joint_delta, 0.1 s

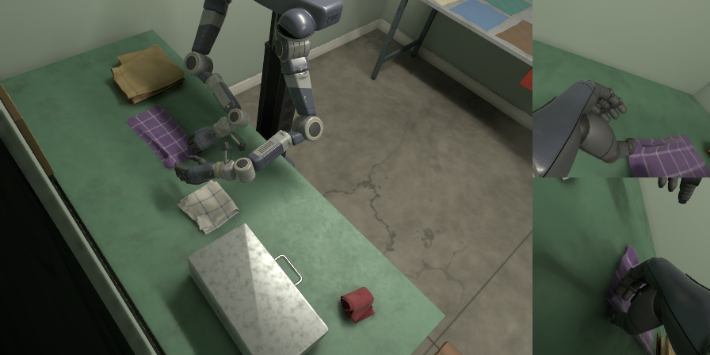R joints -33 43 -66 55 -7 -101 71, 411 91 816, 9 -53 -84, 100 4 8, 20, tips 15 31 123, 21 67 125, 4 66 125, -13 65 122, -28 67 110. L joints 73 36 -79 72 110 -52 -10, 531 194 922, 3 -93 -37, -100 -3 0, 40, tips 15 -19 124, 21 -75 125, 4 -74 126, -13 -74 122, -28 -77 109. Torso joints 636. Base. Camera 946 981 2041, -44 -40 -80, -76 64 10

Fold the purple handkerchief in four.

R500499500499502501500483t501512497i500493499m500497498r500497500l500497500 L500500500500500500500501t500500500i500501500m500500500r500500500l500500500 B500500500
